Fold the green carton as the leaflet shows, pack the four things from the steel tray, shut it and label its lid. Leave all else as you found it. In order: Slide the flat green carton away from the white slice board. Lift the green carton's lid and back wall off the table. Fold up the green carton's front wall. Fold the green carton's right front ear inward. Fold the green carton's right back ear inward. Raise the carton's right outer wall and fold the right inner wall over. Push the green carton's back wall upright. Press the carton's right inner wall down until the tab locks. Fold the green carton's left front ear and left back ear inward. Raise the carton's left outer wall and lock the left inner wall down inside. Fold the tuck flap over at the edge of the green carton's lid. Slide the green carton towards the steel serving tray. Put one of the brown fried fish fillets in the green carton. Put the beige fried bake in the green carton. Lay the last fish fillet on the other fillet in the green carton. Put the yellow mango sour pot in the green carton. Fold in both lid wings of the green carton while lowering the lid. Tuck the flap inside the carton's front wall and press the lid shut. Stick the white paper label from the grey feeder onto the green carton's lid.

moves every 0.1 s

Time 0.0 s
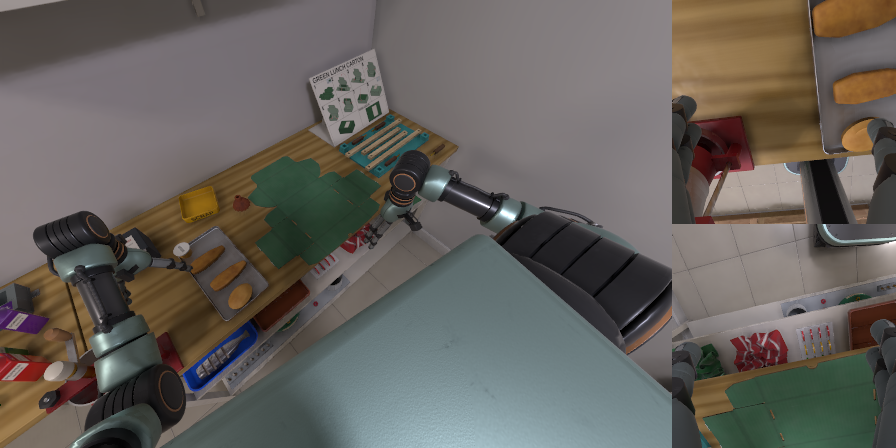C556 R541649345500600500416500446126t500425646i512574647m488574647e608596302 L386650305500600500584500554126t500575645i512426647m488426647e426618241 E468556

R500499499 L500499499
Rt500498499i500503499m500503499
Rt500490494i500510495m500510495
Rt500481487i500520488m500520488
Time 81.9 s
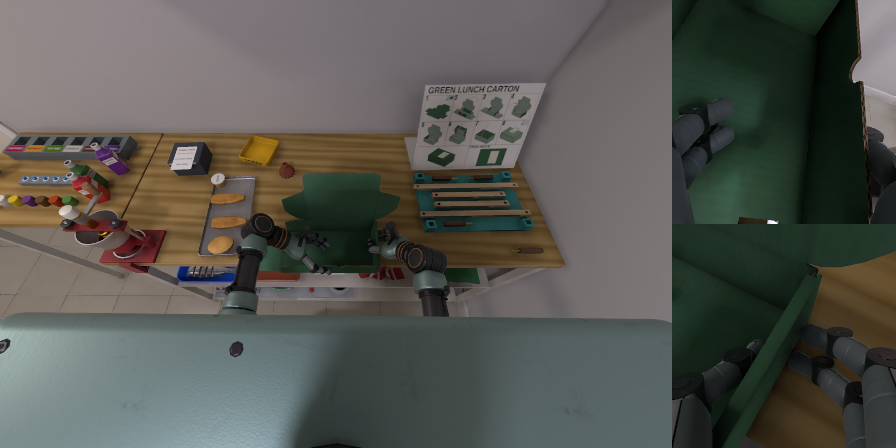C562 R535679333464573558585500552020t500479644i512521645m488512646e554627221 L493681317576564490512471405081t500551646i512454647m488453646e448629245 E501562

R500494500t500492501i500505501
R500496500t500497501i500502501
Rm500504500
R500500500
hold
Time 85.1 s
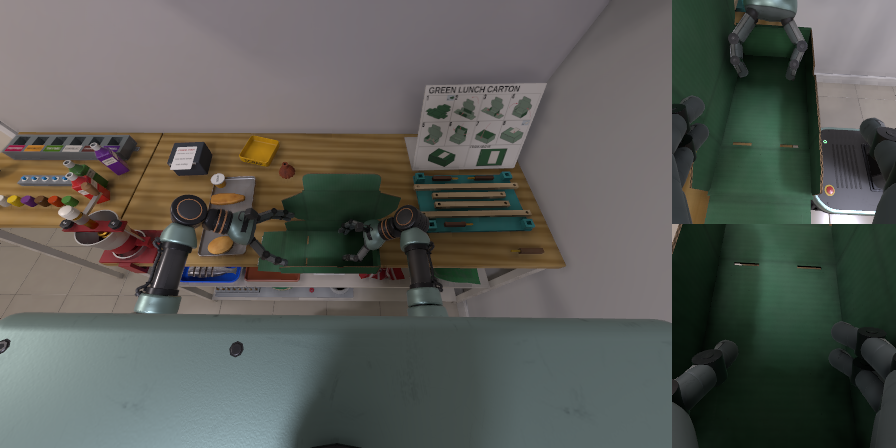C562 R509680328429570502493490599071t500455645i512544647m488544647e552628247 L467650319582557501501500400120t500569645i512432647m488432647e413623239 E501562

R497523499
R500516497
R500513496
R501513496
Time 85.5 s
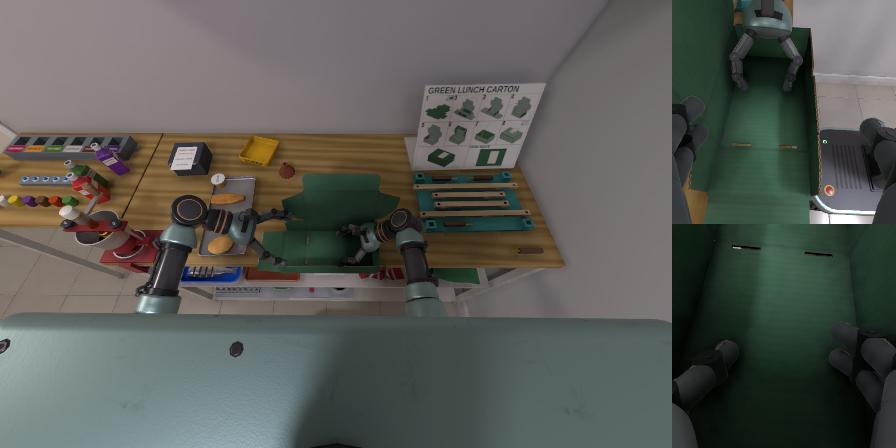C562 R507685329428570500490490599071t500456645i512544647m488544646e552628251 L467650319582557501501500400120t500569645i512432647m488432647e413623240 E501562

Rt500498501
hold
Rt500497502
Rt500497502 L500500502t500504500i500496500m500496500
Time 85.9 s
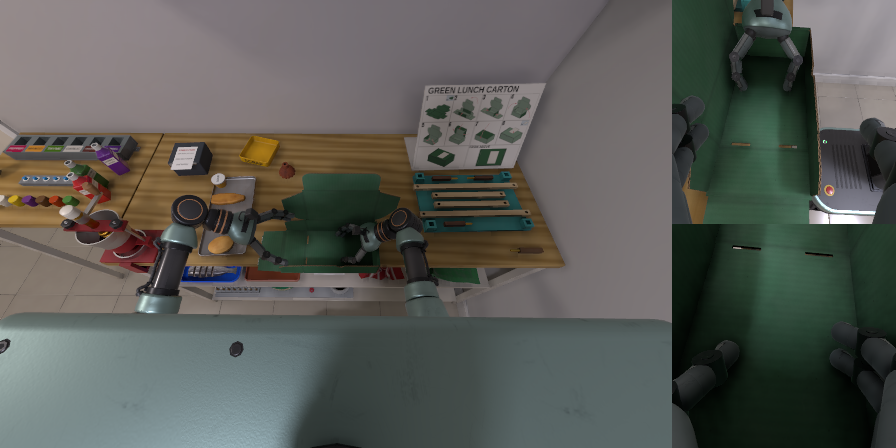C562 R507685329428570499490491599071t500456645i512544647m488544646e552628252 L467650320582557501501500400120t500569645i512432647m488432647e413624241 E501562

L501500509t500510498i500488497m500488497
Rt500496502 L501500516t500519492i500481491m500481491
L501500520t500524486i500475486m500475486
L500501522t500519487i500481488m500481488
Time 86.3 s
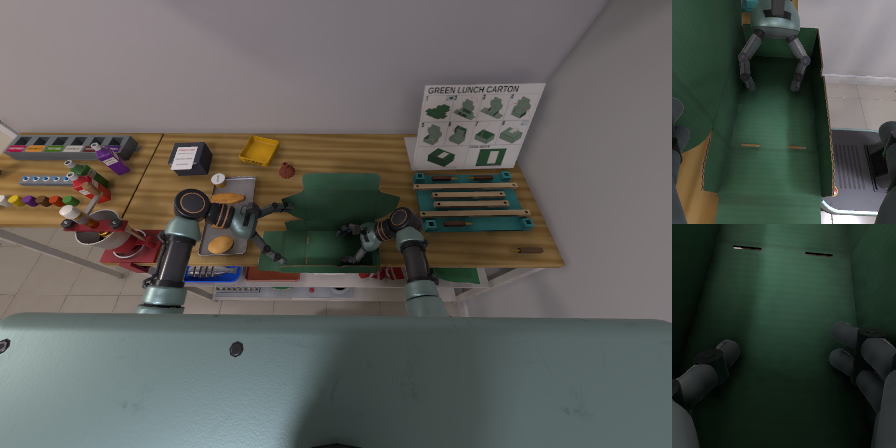C562 R507685329428570499490491599071t500456646i512544647m488544646e552628252 L467650325582557501501500400126t500586639i512414640m488416640e415624246 E501562

R500513496t500496501 L500500522m500485490
Rt500495501m500500501 L500501517m500489491
L496504496i500497497m500492493
L491508475m500493494
